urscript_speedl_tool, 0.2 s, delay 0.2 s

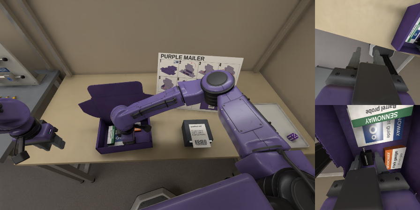R -126 626 270, 0 100 0, -13 0 99, 43. L -392 500 194, 0 100 1, 99 0 14, 40. Base. Head -16 52. Camera 643, 0 79 62, 100 0 0

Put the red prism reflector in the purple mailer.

speedl(in_tool([-0.034, 0.003, -0.219, 0.00, 0.00, 0.00]), a=5) # right
rq_move(139) # right
speedl(in_tool([0.000, 0.000, 0.000, 0.00, 0.00, 0.00]), a=5) # left
rq_move(146) # left
set_base([0.000, 0.000, 0.00])
set_head([0.00, 0.00])
